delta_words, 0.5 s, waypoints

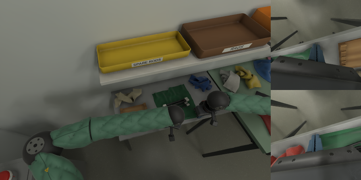R 361 735 265, 0 100 0, -99 0 -17, 2. L 158 731 212, 3 100 9, -96 0 29, 2. Base. Camera 748, -2 85 52, 100 3 0

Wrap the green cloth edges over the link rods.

R up 2 away 3 cw 3 tipleft 1 close 2 L up 3 away 2 ccw 4 tipright 1 close 2 B500500500
